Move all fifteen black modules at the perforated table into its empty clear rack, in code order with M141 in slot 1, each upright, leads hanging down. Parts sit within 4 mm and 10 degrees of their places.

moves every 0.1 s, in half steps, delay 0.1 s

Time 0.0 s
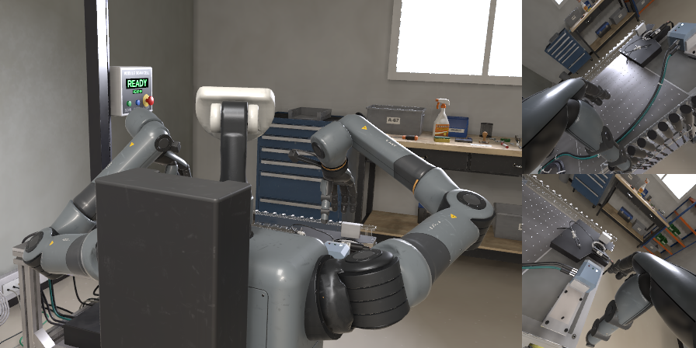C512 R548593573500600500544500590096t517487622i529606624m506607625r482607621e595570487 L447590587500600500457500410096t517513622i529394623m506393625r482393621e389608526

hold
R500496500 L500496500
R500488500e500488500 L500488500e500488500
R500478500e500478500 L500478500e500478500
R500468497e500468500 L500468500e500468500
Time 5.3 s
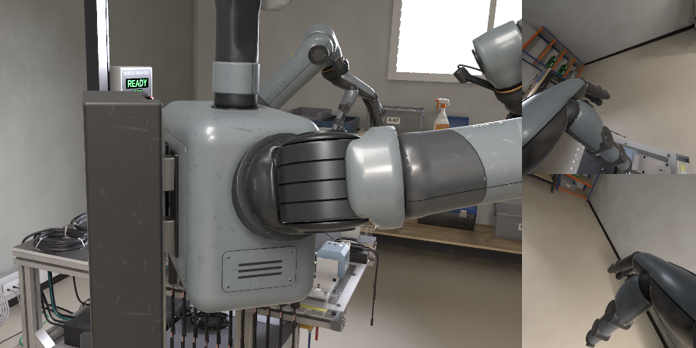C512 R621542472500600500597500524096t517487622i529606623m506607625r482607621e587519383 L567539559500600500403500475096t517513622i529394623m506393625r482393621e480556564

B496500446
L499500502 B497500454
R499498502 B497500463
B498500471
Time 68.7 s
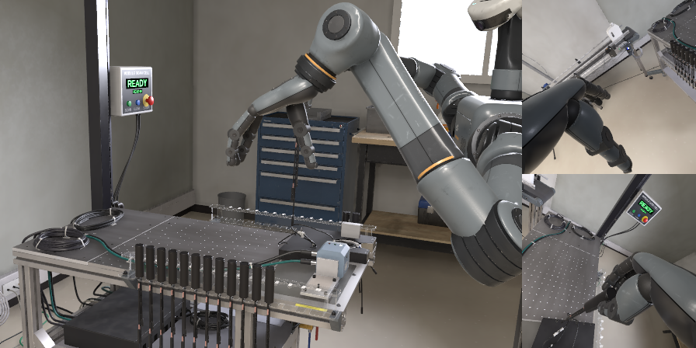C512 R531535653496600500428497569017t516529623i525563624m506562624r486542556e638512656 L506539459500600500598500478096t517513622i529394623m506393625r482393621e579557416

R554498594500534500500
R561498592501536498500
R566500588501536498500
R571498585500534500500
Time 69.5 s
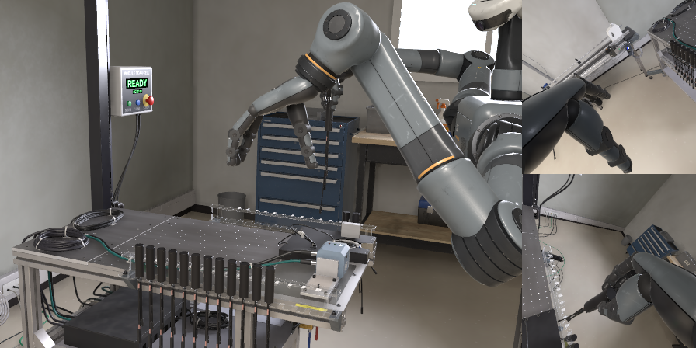C512 R562537694497600501475498597017t516529623i525563624m506562624r486542556e658502647 L506538459500600500598500478096t517513622i529394623m506393625r482393621e579557416

R564546571500538500500
R552570557500536500500
R538588542501532498500
R520602523501526498500
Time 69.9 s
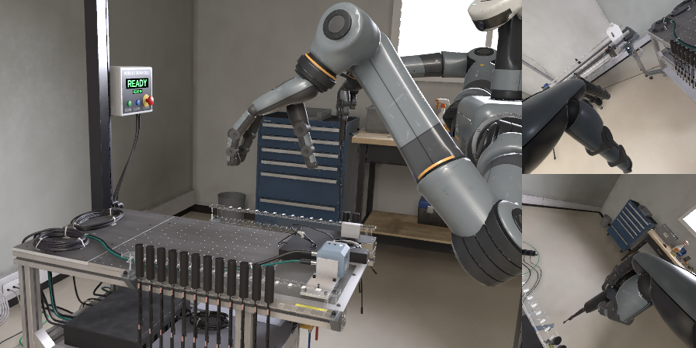C512 R572551705497600501497499600017t516529623i525563624m506562624r486542556e660501645 L507538459500600500598500478096t517513622i529394623m506393625r482393621e579557416

R508610509501524498500
R500610500500520500500
R498610499500518500500
R498610496501518498500
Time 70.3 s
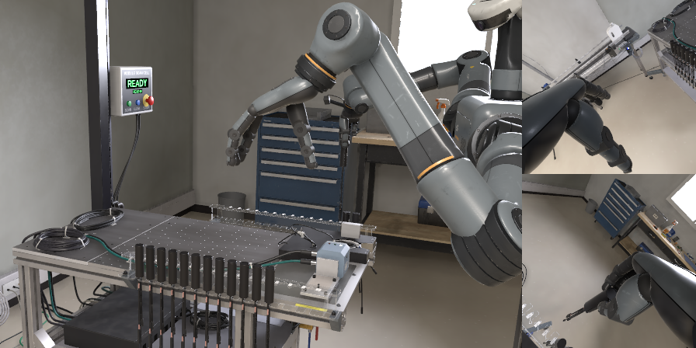C512 R572575706498600501513500599017t516529623i525563624m506562624r486542556e654504650 L506539459500600500598500478096t517513622i529394623m506393625r482393621e579557416

R498608496501518498500
R497608498502518501500
R498610496502516501500
R496610495500516500500
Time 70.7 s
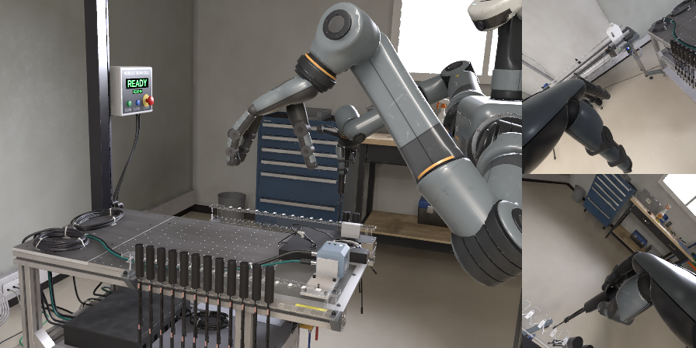C512 R572603705498600501528499596017t516529623i525563624m506562624r486542556e646514656 L506538459500600500598500478096t517513622i529394623m506393625r482393621e579557416

R496606495500514500500
R496598492502510501500
R497586488
R497564488e477534507
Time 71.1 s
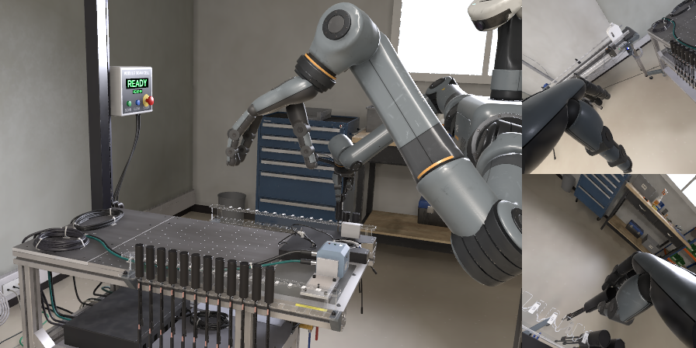C512 R571621703498600501534500594017t516529623i525563624m506562624r486542556e639526659 L506539459500600500598500478096t517513622i529394623m506393625r482393621e579557416

R499542492500500500500e482520504
R498518496t503524492i499486495m500490496
hold
hold
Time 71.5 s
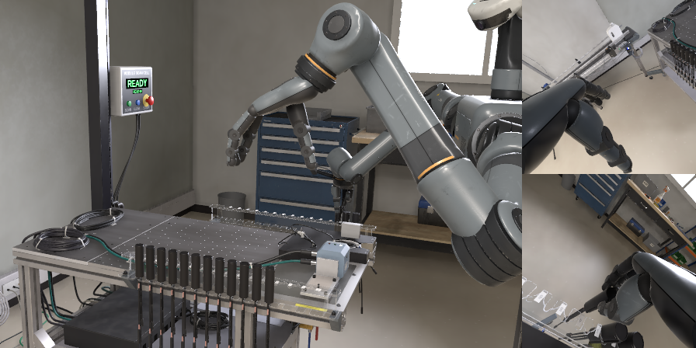C512 R570627702498600501534500594017t516529623i525563624m506562624r486542556e637529660 L506539459500600500598500478096t517513622i529394623m506393625r482393621e579557416

hold
hold
hold
hold
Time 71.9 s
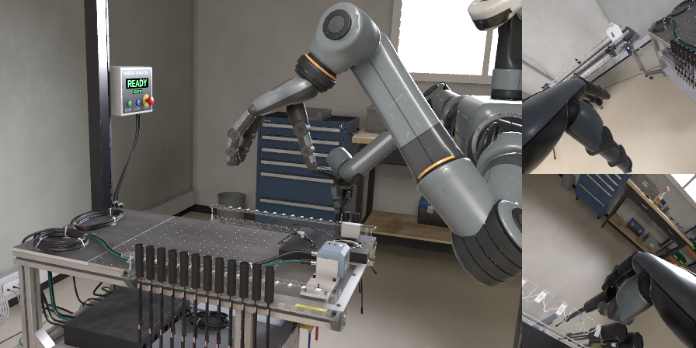C512 R570627702498600501534500594017t516529623i525563624m506562624r486542556e637529660 L506538459500600500598500478096t517513622i529394623m506393625r482393621e579557416

hold
hold
hold
hold
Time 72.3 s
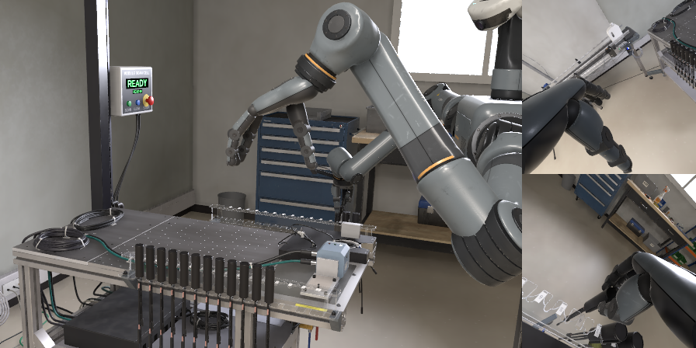C512 R570627702498600501534500594017t516529623i525563624m506562624r486542556e637529660 L506538459500600500598500478096t517513622i529394623m506393625r482393621e579557416

hold
R497500490
R493500482497500500500
R491500476
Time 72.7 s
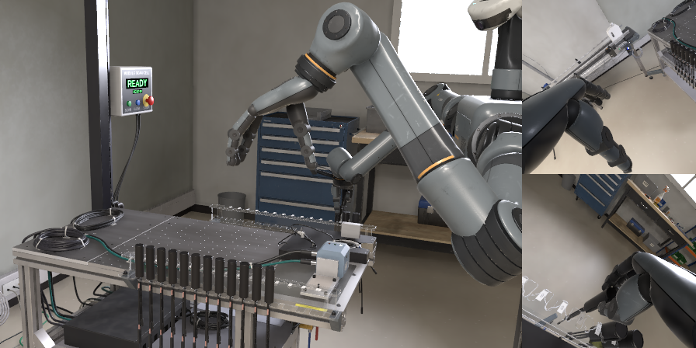C512 R570627700498600500534501594017t516529623i525563624m506562624r486542556e637529660 L506538459500600500598500478096t517513622i529394623m506393625r482393621e579557416

R489500471498500499500
R489500471
R491500473
R493504482
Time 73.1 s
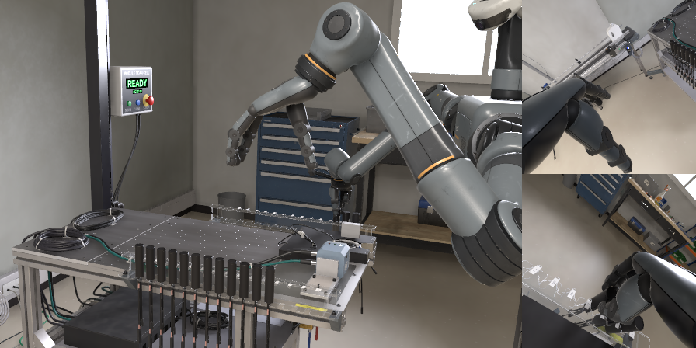C512 R567627694498600500534501594017t516529623i525563624m506562624r486542556e636529660 L506539459500600500598500478096t517513622i529394623m506393625r482393621e579557416

R496506492
R500506497
hold
hold
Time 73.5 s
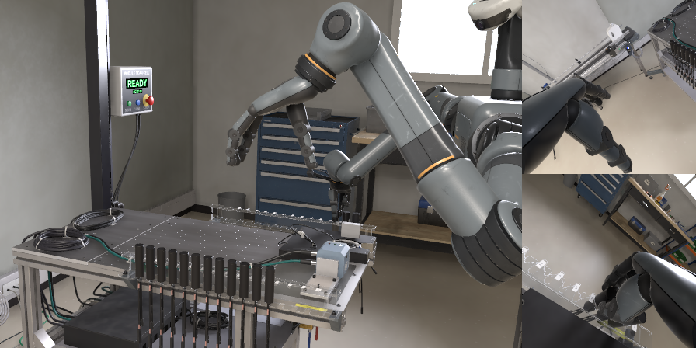C512 R567628693498600500534501594017t516529623i525563624m506562624r486542556e635530660 L506538459500600500598500478096t517513622i529394623m506393625r482393621e579557416

hold
hold
hold
hold
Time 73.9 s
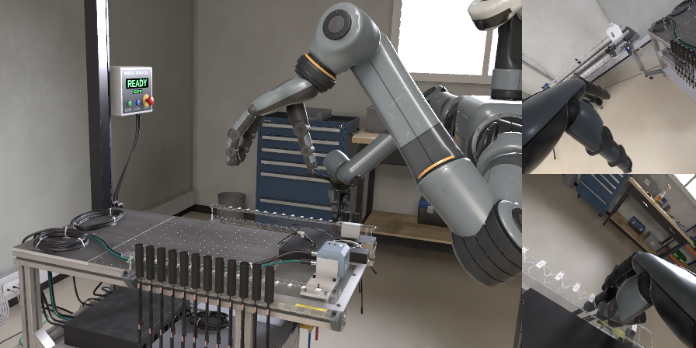C512 R567628693498600500534501594017t516529623i525563624m506562624r486542556e635530660 L506539459500600500598500478096t517513622i529394623m506393625r482393621e579557416

Rt502517495i499490497m500492497
R500500500500502500500t501505499i500497499m500498499
Rt500499500i500501500m500501500
R500496500500498500500t500499500i500502500m500501500
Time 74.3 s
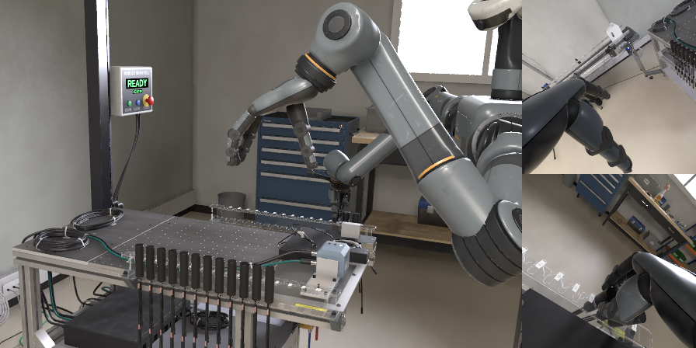C512 R567628693498600500535501594020t516527623i525564625m506563624r486542556e635531660 L506539459500600500598500478096t517513622i529394623m506393625r482393621e579557416

R500484500t500499500i500502500m500502500
R500468500t500498500i500502500m500502500
R496444492496496499500t500495500i501506500m500507500r500499502
R487430480490488497500t500490500i501511500m500512500r500499505
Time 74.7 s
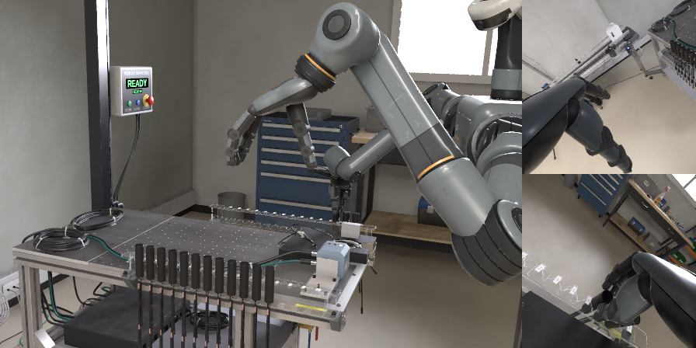C512 R567621693499600498533502594026t516524623i525568625m506567624r487542557e638526660 L506538459500600500598500478096t517513622i529394623m506393625r482393621e579557416

R470440454477470490500t501486500i501515500m500516500r500498506
R453460429467452484500r500499506
R443468416461442482500r500499505
R442472411462438484500t500498500
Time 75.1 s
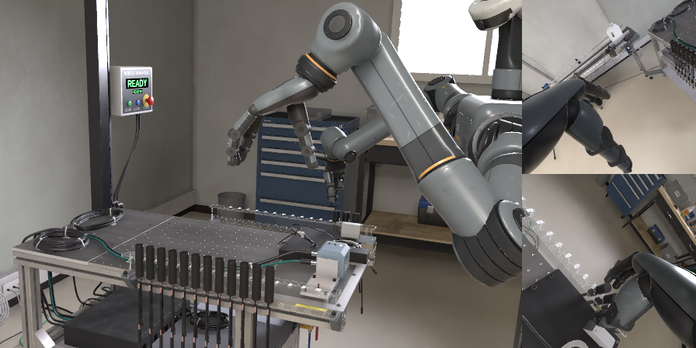C512 R558611678512597479503521598055t517511623i527582625m506582624r487540564e637523659 L507538459500600500598500478096t517513622i529394623m506393625r482393621e579557416

R442474408465436486500i500501500r500500502
R444478405467436487500
R446482403467434490500e454512500
R445486400470432493500e450518500
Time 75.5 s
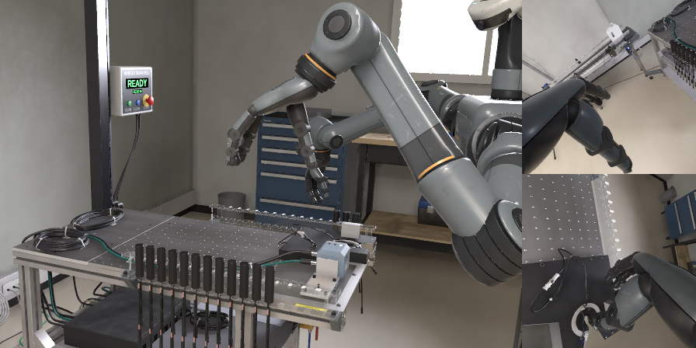C512 R546605655537587468456547577056t517510623i527583625m506583624r487540566e629526660 L507538459500600500598500478096t517513622i529394623m506393625r482393621e579557416

R447488399472432497500e447522497
R449492396474432498500
R449494396476432502500
R452498395478432506500
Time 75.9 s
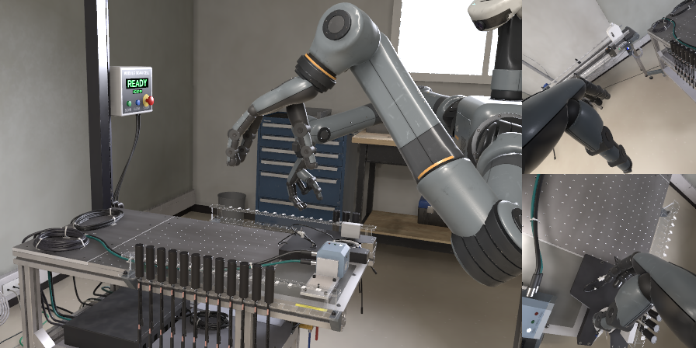C512 R536603635551582475429557541056t517510623i527583625m506583624r487540566e617531659 L506539459500600500598500478096t517513622i529394623m506393625r482393621e579557416

R454502392478432509500
R457504392480430513500
R459508393481432515500
R460510391481432518500e451528478
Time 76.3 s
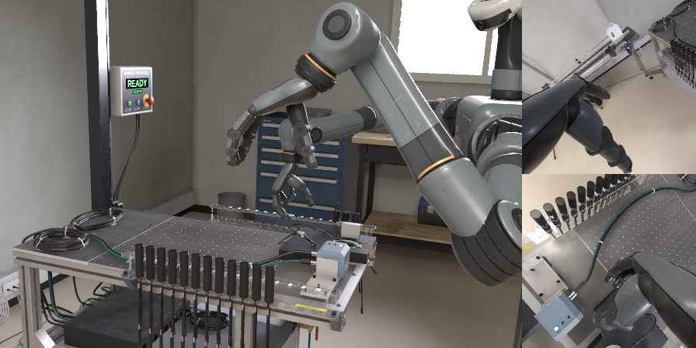C512 R525604609552585493415551485056t517510623i527583625m506583624r487540566e605539655 L506538459500600500598500478096t517513622i529394623m506393625r482393621e579557416

R463514391482432524500e455528476
R466518396482434527500e459534474
R468522397483436529500e461536472
R471526397483436532500e465540470
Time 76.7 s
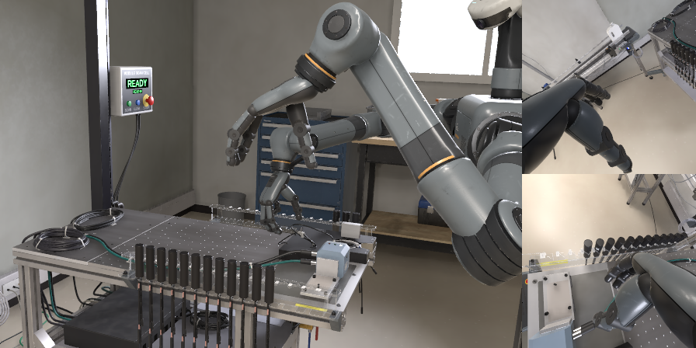C512 R517609586534594505426529439056t517510623i527583625m506583624r487540566e594546649 L506539459500600500598500478096t517513622i529394623m506393625r482393621e579557416

R474528399483438535500e466538469
R476530403483442535500
R479528419484450533500
R484526432485458529500
